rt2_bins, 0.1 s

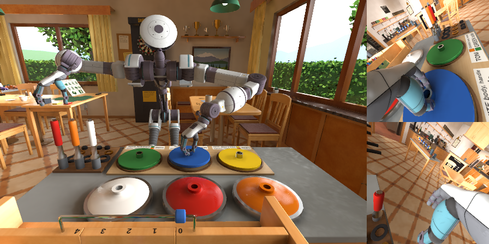R 490 -544 326, 0 0 -100, 58 -82 0, 84, tips 21 6 153, 30 110 154, 6 110 154. L 567 200 70, 0 -1 -100, -57 82 -1, 28, tips 23 -33 153, 31 -82 155, 6 -80 153. Base. Camera 1447 151 505, -96 2 -29, 1 100 1

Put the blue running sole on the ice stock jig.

0 128 128 128 128 128 128 76 128 128 128 128 128 128 128 128 128 128 128 126 128 128 128 227 128 128 128 128 128 128 128 128 128 128 128 128
